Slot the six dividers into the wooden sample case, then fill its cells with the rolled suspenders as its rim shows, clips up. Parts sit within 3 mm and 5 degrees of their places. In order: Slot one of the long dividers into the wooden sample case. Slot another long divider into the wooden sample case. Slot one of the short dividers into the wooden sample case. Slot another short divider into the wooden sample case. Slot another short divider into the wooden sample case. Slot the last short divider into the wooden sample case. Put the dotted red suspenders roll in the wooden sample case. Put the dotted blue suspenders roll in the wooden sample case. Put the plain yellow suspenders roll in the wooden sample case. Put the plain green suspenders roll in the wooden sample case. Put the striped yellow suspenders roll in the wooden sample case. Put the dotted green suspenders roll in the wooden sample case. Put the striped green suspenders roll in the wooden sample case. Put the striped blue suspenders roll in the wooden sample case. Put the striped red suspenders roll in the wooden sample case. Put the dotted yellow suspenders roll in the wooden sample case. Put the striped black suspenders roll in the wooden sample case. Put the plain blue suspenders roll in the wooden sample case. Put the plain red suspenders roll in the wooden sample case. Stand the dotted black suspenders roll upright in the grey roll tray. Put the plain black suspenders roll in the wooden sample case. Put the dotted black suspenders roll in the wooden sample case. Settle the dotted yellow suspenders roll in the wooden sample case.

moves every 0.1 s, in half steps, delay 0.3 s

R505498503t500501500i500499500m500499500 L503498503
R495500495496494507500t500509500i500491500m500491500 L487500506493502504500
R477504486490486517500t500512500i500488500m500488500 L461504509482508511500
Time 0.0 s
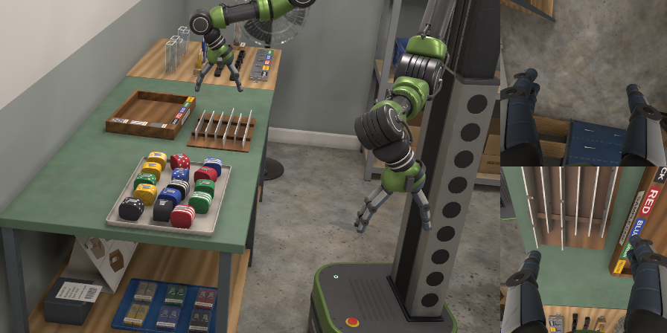C527 R493686761500600500400500491126t500425646i512574647m488574647e557600766 L596678533500600500600500509126t500575645i512426647m488426647e617618609

R465504471484474530500t500511499i500489499m500489499 L424504520469514521500
R459498458477460536500t500510499i500490499m500490499 L393502533457518531500
R466492445474446539500t500511500i500489500m500489500 L374496548453520538500
R476486438473436537500t500512500i500488500m500488500 L368490561453520545500
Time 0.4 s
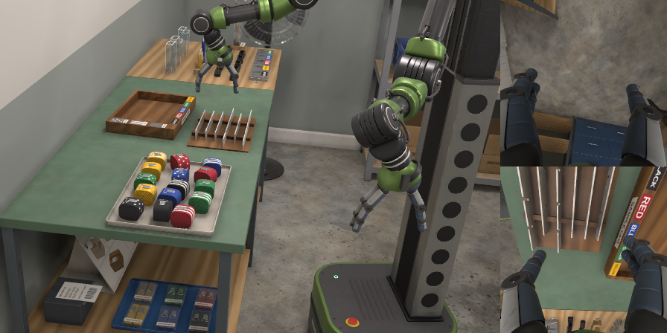C527 R491687759495600497401494486111t500435646i512563647m488563647e558601765 L592678533497600495600504507126t500575645i512426647m488426647e617620611

R486484435475430536500t500512500i500488500m500488500 L372480570457520546500
R492484436479428535500t500512500i500488500m500488500 L379474578461520546500
R499484438482426532500t500512500i500488500m500488500 L388466588468520549500
R508486441486424531500t500512500i500488500m500488500 L395462599473520549500
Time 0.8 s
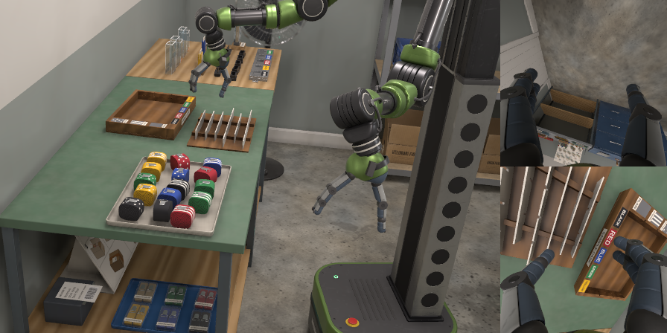C527 R484686749478595478414470459084t500449645i512550647m488550647e565610764 L571678540473592470596525492126t500575645i512426647m488426647e619629626

R516488448490422530500t500512500i500488500m500488500 L404456607477518550500
R522492452492422529500t500512500i500488500m500488500 L412452615481518551500
R527494457495420526500t500512500i500488500m500488500 L425450621485518550500
R531494462499422525500t500512500i500488500m500488500 L436448626490518551500
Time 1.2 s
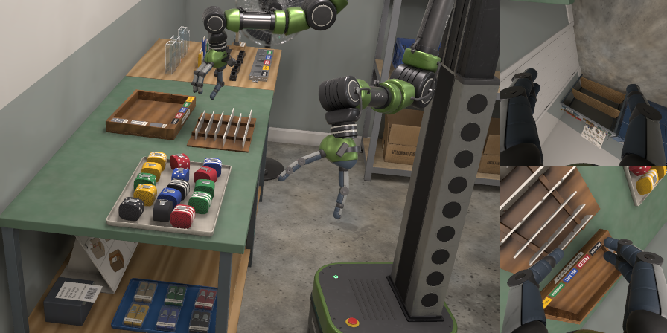C527 R483683738475587458446451432055t500463646i512536647m488536647e572617763 L551672555446574459584547474126t500575645i512426647m488426647e625635642

R532496468505422526500t500512500i500488500m500488500 L448446629493516550500
R534498474507422525500t500504499i500497499m500497499 L456446631497516549500
R536500479511422524500t500513495i500490497m500490497 L468444634502516549500
R535500486513422525500t500503499i500498499m500498499 L481444637506518548500
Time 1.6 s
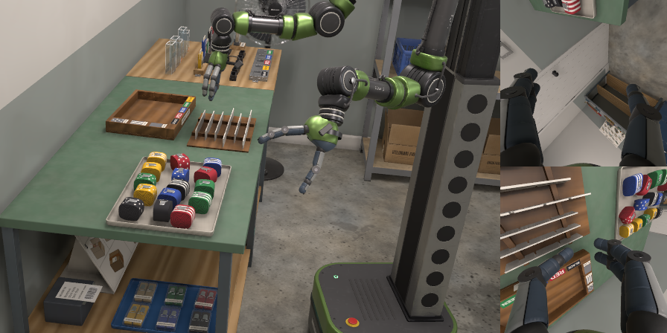C527 R488682730484583446490444418027t500478646i512522647m488522647e579622762 L537663575424551460565566462126t500575645i512426647m488426647e634638654

R537504491517422524500t500510497i500492498m500492498 L494444639509518547500
R534504496519422524500t500497503i500500502m500500502 L505444640513518546500
R533508505523424523500t500502500i500498500m500498500 L517444641517518545500
R530508510526424524500t500509496i500492497m500492497 L527444638521518544500
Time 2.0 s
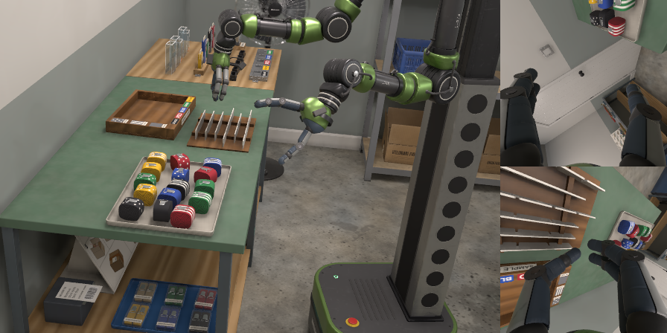C527 R493682726497585447536451420010t500487643i512514645m488514645e585625761 L531653598409528468540582458126t500575645i512426647m488426647e647639664

R529512515529426523500t500497501i500501501m500501501 L541448636525518543500
R528516517533426522500 L553450633531518541500
R530530525536428517500 L567456626534518538500
R536550531538428510500 L578458621538518533500
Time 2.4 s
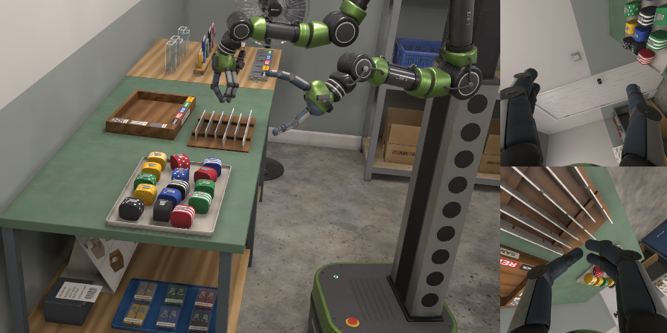C527 R499684727507592461574469440000t500493642i512509644m488509644e591629761 L533644622402506479513593465126t500575645i512426647m488426647e664636669

R536556531537436506500 L580466604537518527500
R531550529530448504500i500501500m500501500 L571474582533514522500
R520532519521466502500 L552484552523510514500
L529492527
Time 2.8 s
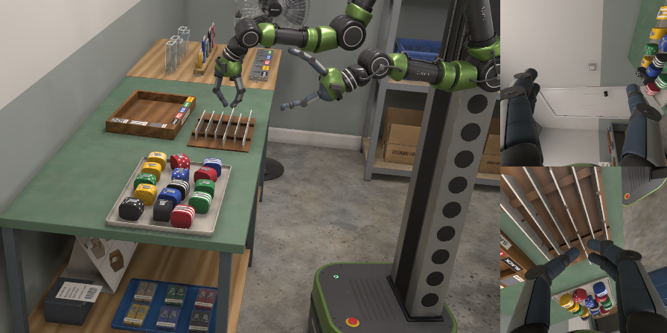C527 R504690732511598485595485472011t500485645i512514647m488514647e597631761 L545635644401489487491598484126t500575645i512426647m488426647e684629670

hold
R502500501500498500500
R502500501
L502500501500500500500
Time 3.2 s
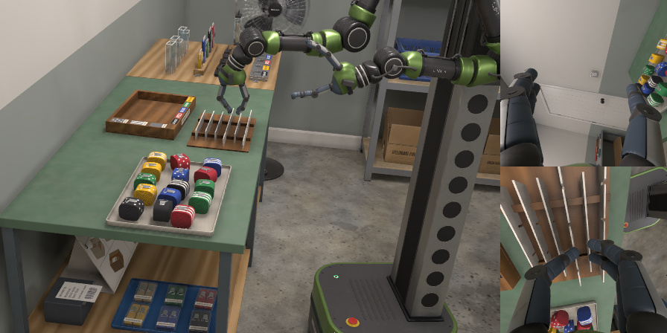C527 R507696735511599499599489489012t500485645i512514647m488514647e600633761 L553633652402482491482598498126t500575645i512426647m488426647e696623667

hold
hold
hold
hold
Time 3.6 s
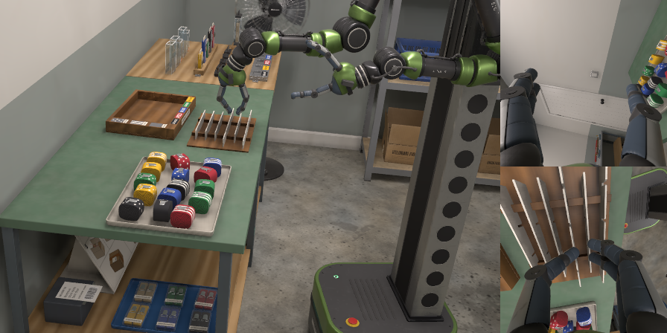C527 R507696735511599499599489490012t500485645i512514647m488514647e601633761 L553633652402482491482598498126t500575645i512426647m488426647e696622667

L502498501
R502498501
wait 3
R490526507
R478552510 L502498501
R478560510
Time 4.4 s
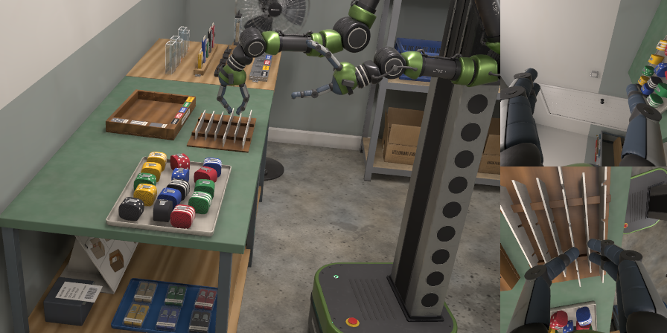C527 R508696735511599499599489490012t500485645i512514647m488514647e601633761 L553633652402482491482598498126t500575645i512426647m488426647e696622667

R488550508
R497536503
R502526501
hold
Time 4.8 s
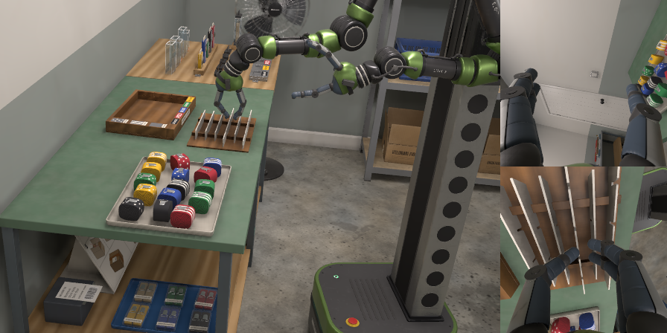C527 R505702737512599499599488490012t500485645i512514647m488514647e597631760 L553633652402482491482598498126t500575645i512426647m488426647e696622667

R502508501
hold
hold
hold
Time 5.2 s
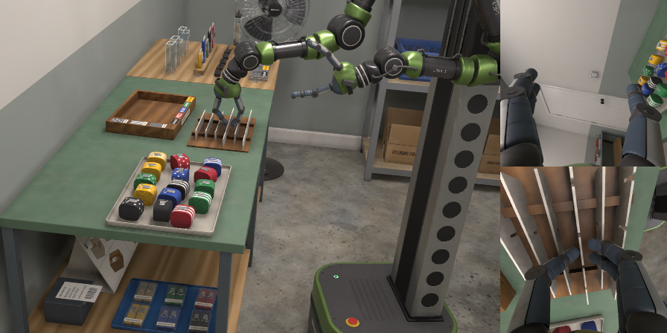C527 R504708737511599499599488490012t500485645i512514647m488514647e596631760 L553633652402482491482598498126t500575645i512426647m488426647e697622667

L502500501
hold
hold
Rt500504500i500495500m500495500
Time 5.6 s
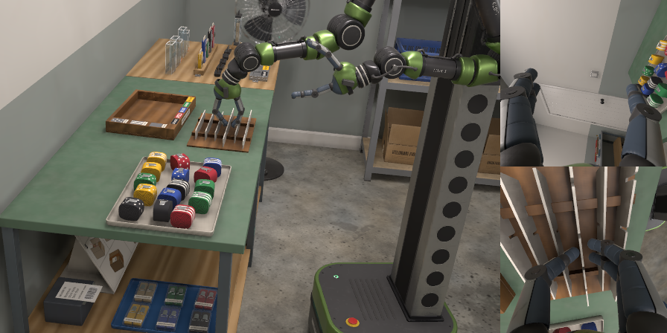C527 R504708737511599499599489490012t500485645i512514647m488514647e596631760 L553633652402482491482598498126t500575645i512426647m488426647e696622667

hold
Rt500504500i500495500m500495500
Rt500504500i500494500m500494500
Rt500504500i500495500m500495500
Rt500502500i500495500m500495500
